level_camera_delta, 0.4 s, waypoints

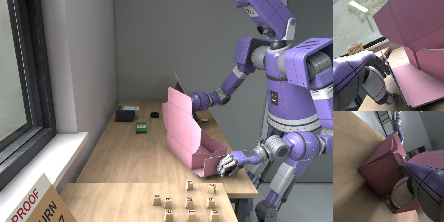R 89 545 1200, -36 85 -39, 40 -24 -89, 10, tips 16 37 122, 22 62 125, 4 63 126, -12 65 121. L 246 540 884, -51 86 7, 83 47 30, 48, tips 15 -16 124, 20 -80 126, 4 -78 125, -13 -79 122. Base. Camera 569, 1 31 95, 100 -2 0

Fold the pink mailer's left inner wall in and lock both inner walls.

R498506500501502502490t503524488i498482493m500488495r500497499 L490470530489508501501t501501499i502502499m500500500 B500500500
